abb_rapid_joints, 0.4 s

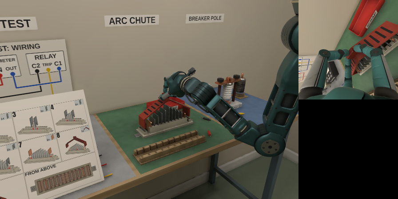R joints -21 0 130 118 52 43, 534 2 1032, 77 -33 -56, -51 22 -83, 20, tips 0 -6 145, 22 13 152, -20 12 152. Torso joints 666. Base. Camera 41 744 1361, 57 -73 -38, -79 -62 -1
MoveAbsJ [-21.1,0.1,130.0,118.4,52.0,42.7], vmax, fine, tool0;
g_MoveTo 20.0;
Set_thumb [0.0,-6.3,145.2];
Set_index [21.7,12.5,151.6];
Set_middle [-20.4,11.8,151.8];
Set_torso [666.2];
Set_base [0.0,0.0,0.0];

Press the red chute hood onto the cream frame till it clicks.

MoveAbsJ [-21.8,-0.6,130.9,118.4,52.7,42.4], vmax, fine, tool0;
g_MoveTo 5.3;
Set_thumb [0.0,-5.1,144.7];
Set_index [-4.3,-0.5,136.5];
Set_middle [5.6,-1.2,135.8];
